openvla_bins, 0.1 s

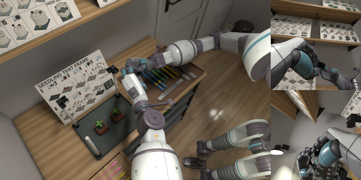R -2 -89 797, -6 45 -89, -100 -4 4, 14, tips 21 41 153, 34 74 155, 9 75 155. L -2 -68 762, 4 -44 90, 68 67 30, 22, tips 22 -36 153, 34 -79 154, 9 -79 154. Base. Camera 1003, -1 -57 -82

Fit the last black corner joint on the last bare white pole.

128 128 128 128 128 128 30 128 127 128 128 128 128 128 128 128 128 128 128 128 128 128 16 129 127 128 128 129 128 128 128 128 128 128 128
